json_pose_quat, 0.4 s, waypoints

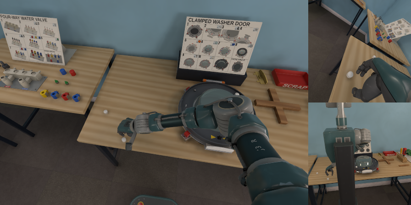R 413 182 864, 1 -2 -100, 32 95 -1, 38, tips 15 20 124, 24 73 126, 6 74 125, -10 40 66, -21 39 60. Base. Camera 126 9 1608, 56 7 -82, 13 -99 0
{"arm": {"position": [0.413, 0.182, 0.864], "rotation": [0.005, 0.161, 0.987, -0.007], "gripper": 0.038, "thumb": [0.015, 0.020, 0.124], "index": [0.024, 0.073, 0.126], "middle": [0.006, 0.074, 0.125], "ring": [-0.010, 0.040, 0.066], "little": [-0.021, 0.039, 0.060]}, "base": [0.000, 0.000, 0.000]}

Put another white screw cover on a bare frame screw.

{"arm": {"position": [0.403, 0.210, 0.858], "rotation": [0.009, 0.142, 0.990, -0.007], "gripper": 0.039, "ring": [-0.010, 0.040, 0.065]}}
